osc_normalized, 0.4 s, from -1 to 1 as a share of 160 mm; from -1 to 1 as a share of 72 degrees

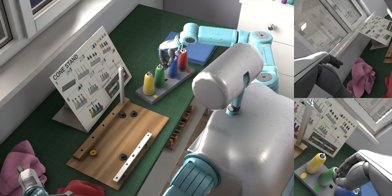R 591 -395 909, 0 1 -100, 100 -7 0, 9, tips 15 34 124, 24 57 126, 6 59 125. L 515 459 996, 34 -14 -93, -88 31 -36, 96, tips 15 12 123, 21 -106 124, 4 -106 125. Base. Camera -173 812 2034, 43 -59 -69, -81 -59 0

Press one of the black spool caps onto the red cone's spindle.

[0.119, -0.589, 0.115, 0.000, 0.001, -0.128, 1.00, 0.000, 0.000, 0.000, 0.000, 0.000, 0.000, 0.000, 0.000, 0.000, 0.000, 0.000, 0.000, 0.000, 0.000, 0.000, -1.00, 0.000, 0.000, 0.000, 0.000, 0.000, 0.000, 0.000, 0.000, 0.000, 0.000, 0.000, 0.000]
